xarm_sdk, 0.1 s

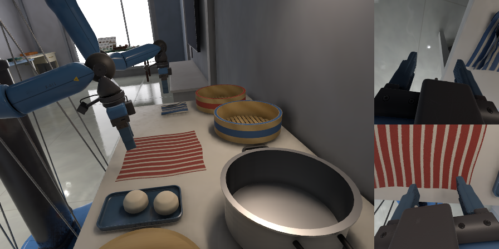R 356 -120 84, 13 4 -99, 32 -95 1, 68. L 411 478 68, 1 -1 -100, 14 -99 1, 68. Base. Camera 561 -704 390, -4 91 -42, 100 0 -9
right.set_servo_cartesian([356.4, -120.2, 84.4, 179.6, -7.8, 18.5])
right.set_gripper_position(616)
left.set_servo_cartesian([411.0, 478.2, 68.2, 179.3, -0.3, 7.9])
left.set_gripper_position(618)
base.move(0.0, 0.0, 0.0)

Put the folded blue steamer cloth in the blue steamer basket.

right.set_servo_cartesian([357.1, -123.0, 83.5, 180.0, -7.9, 18.5])
left.set_servo_cartesian([411.8, 475.1, 69.7, 179.6, -0.3, 7.9])
base.move(10.8, -50.7, 0.2)
